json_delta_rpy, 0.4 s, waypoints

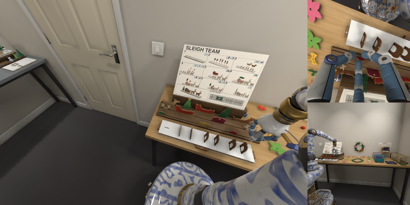R 367 -201 119, 0 1 -100, 25 97 1, 16, tips 0 -16 147, 14 8 147, -14 8 147. Base. Head 16 48. Camera 16 173 605, 65 19 -74, 28 -96 0

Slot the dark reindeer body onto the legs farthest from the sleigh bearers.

{"arm": {"position": {"x": 52.0, "y": -23.0, "z": 6.6}, "rotation": {"roll": 5.3, "pitch": -1.2, "yaw": -26.4}, "grip": 0.12, "thumb": {"thumb_x": 0.0, "thumb_y": -0.3, "thumb_z": 0.0}, "index": {"index_x": 0.6, "index_y": 0.5, "index_z": -0.2}, "middle": {"middle_x": -0.1, "middle_y": 0.9, "middle_z": -0.3}}, "base": {"forward": -0.1, "left": -0.1, "turn_left": 0.0}}
